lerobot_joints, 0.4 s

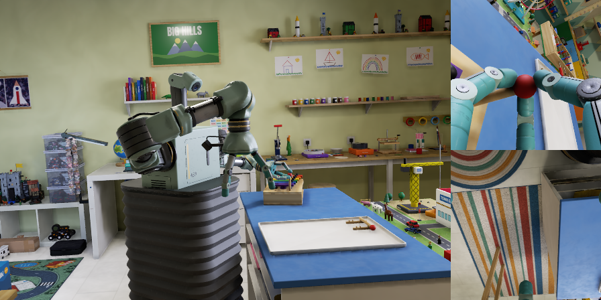R joints 110 51 -85 105 -122 135 97, 444 -275 330, 0 0 -100, 0 100 0, 142, tips 0 -82 147, 71 41 147, -71 41 147. L joints 115 135 -109 57 -49 80 -118, 104 785 162, 97 9 -25, 25 2 97, 18, tips 0 17 146, 16 -9 147, -13 -8 146. Torso joints 365. Base. Camera 1025 -1242 557, -54 83 -11, 84 54 -5
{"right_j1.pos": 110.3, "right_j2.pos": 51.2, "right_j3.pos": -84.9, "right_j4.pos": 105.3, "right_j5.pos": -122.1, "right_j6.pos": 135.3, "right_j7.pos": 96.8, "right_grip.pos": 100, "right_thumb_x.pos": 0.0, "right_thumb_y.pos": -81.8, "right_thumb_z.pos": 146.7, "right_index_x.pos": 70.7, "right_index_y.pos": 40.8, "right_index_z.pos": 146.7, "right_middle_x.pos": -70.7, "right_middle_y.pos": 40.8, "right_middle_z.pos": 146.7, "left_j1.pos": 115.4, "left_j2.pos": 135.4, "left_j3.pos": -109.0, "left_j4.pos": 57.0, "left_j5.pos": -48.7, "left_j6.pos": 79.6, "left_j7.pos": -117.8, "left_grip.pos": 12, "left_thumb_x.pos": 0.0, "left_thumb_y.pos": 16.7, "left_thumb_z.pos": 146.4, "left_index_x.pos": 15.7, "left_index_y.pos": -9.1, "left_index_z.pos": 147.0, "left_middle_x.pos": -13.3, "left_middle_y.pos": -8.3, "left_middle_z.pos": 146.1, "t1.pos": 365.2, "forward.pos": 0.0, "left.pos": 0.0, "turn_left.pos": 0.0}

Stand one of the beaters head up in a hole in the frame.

{"right_j1.pos": 110.3, "right_j2.pos": 51.2, "right_j3.pos": -84.9, "right_j4.pos": 105.3, "right_j5.pos": -122.1, "right_j6.pos": 135.3, "right_j7.pos": 96.7, "right_grip.pos": 100, "right_thumb_x.pos": 0.0, "right_thumb_y.pos": -81.8, "right_thumb_z.pos": 146.7, "right_index_x.pos": 70.7, "right_index_y.pos": 40.8, "right_index_z.pos": 146.8, "right_middle_x.pos": -70.7, "right_middle_y.pos": 40.8, "right_middle_z.pos": 146.8, "left_j1.pos": 115.4, "left_j2.pos": 135.4, "left_j3.pos": -109.0, "left_j4.pos": 57.1, "left_j5.pos": -48.6, "left_j6.pos": 79.6, "left_j7.pos": -117.8, "left_grip.pos": 19, "left_thumb_x.pos": 0.0, "left_thumb_y.pos": 22.4, "left_thumb_z.pos": 146.7, "left_index_x.pos": 20.4, "left_index_y.pos": -11.8, "left_index_z.pos": 147.3, "left_middle_x.pos": -16.8, "left_middle_y.pos": -10.4, "left_middle_z.pos": 145.4, "t1.pos": 365.2, "forward.pos": 0.1, "left.pos": 0.0, "turn_left.pos": 0.0}
